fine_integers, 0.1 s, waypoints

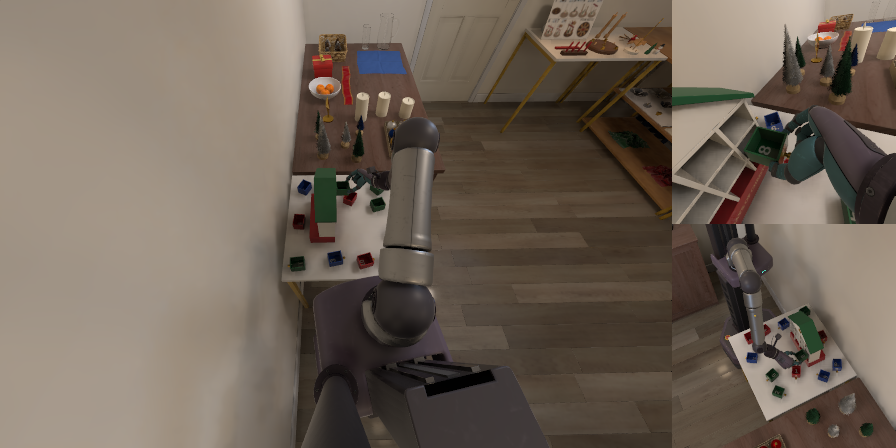R 635 -36 145, 2 71 -70, 100 -4 -1, 29, tips 15 16 124, 16 75 125, 6 45 63, -10 42 56, -22 42 51. Base. Camera 9 140 934, 49 -9 -87, -19 -98 0
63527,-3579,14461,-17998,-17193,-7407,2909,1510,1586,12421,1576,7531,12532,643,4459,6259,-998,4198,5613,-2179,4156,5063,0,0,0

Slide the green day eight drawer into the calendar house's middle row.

63786,-1554,14548,-19037,-17045,-7136,1360,1635,3389,12121,1722,5778,12121,643,4462,6250,-955,4080,5757,-2104,4077,5120,-70,-18,-2
